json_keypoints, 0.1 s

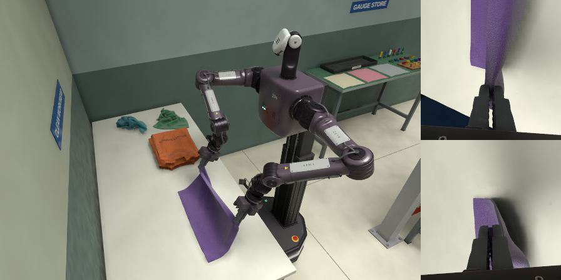R 495 -64 953, 52 -8 -85, -85 -4 -52, 3. L 483 341 976, 49 0 -87, -87 0 -49, 4. Base. Camera 831 936 1921, -30 -74 -60, -92 39 -3
{"right": {"points": [431.8, -55.1, 1055.3, 504.4, -63.9, 959.4, 484.9, -64.8, 947.4]}, "left": {"points": [424.4, 341.1, 1080.9, 472.5, 340.6, 970.4, 493.4, 340.6, 982.0]}, "base": [0.0, 0.0, 0.000]}

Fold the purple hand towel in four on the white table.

{"right": {"points": [407.9, -55.3, 1038.6, 478.4, -64.1, 941.4, 460.5, -64.9, 930.7]}, "left": {"points": [398.3, 341.8, 1063.4, 445.4, 341.2, 952.5, 464.9, 341.2, 963.1]}, "base": [0.0, -0.1, 0.000]}
